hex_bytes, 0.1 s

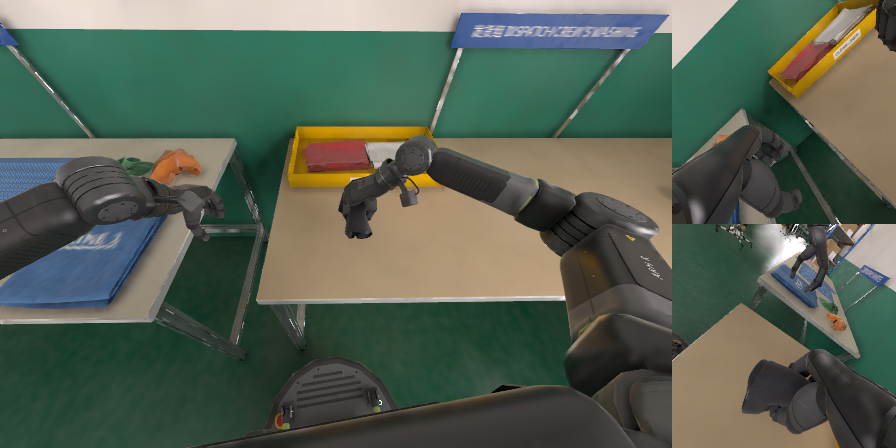R 58 457 385, 0 100 0, -100 0 9, 19, tips 15 26 125, 21 60 126, 4 59 125, -13 53 122, -27 54 109. L -285 407 327, 0 100 -1, -12 -1 -99, 50, tips 15 -14 124, 21 -79 125, 4 -79 125, -13 -80 122, -27 -82 110. Base. Head -8 48. Camera 559, 1 78 63, 100 -1 0

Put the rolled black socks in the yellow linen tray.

7A88187E58048048C0F5F8008008008008008008008008008008008008008008008008008008008008007A4800800800800800800800800800800800800800800800800800800800800
